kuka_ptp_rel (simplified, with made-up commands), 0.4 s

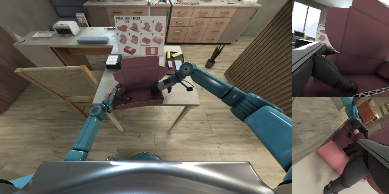R joints 61 30 -62 77 87 -64 -70, 529 -101 812, 17 3 -98, -16 99 0, 89, tips 15 -5 124, 21 99 125, 4 98 125. L joints 9 9 -6 84 106 -28 -44, 539 119 808, 39 -84 -38, -87 -21 -44, 85, tips 22 -3 125, 21 -103 125, 4 -103 125. Torso joints 280. Base. Head 0 56. Camera 147 0 1323, 56 0 -83, 0 -100 0

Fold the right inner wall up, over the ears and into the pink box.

R: PTP_REL {A1 -0.02, A2 0.04, A3 0.01, A4 0.06, A5 0.00, A6 0.01, A7 0.01}
R: GRIP(76.8)
R: SET_thumb({thumb_x 2.0, thumb_y 11.4, thumb_z 0.0})
R: SET_index({index_x -0.1, index_y 2.8, index_z -0.4})
R: SET_middle({middle_x 0.0, middle_y -11.8, middle_z -0.1})
L: PTP_REL {A1 -0.03, A2 0.00, A3 -0.02, A4 0.05, A5 -0.02, A6 0.03, A7 0.01}
L: GRIP(87.2)
L: SET_thumb({thumb_x 0.9, thumb_y -0.1, thumb_z 0.9})
L: SET_index({index_x -0.2, index_y -1.6, index_z -1.3})
